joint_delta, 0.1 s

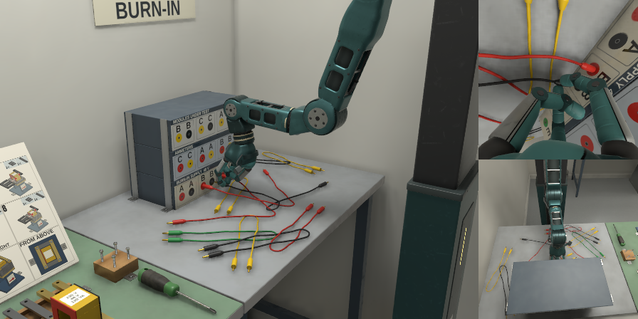R joints -1 11 83 0 -107 1, 487 10 889, 45 1 -89, 89 1 45, 19, tips 0 30 107, 11 6 150, -10 6 150. Torso joints 836. Base. Camera -317 1080 1441, 54 -77 -34, -82 -58 -1

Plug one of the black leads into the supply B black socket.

R499504493500500504501t500500499i479488484m521488484 B500500500
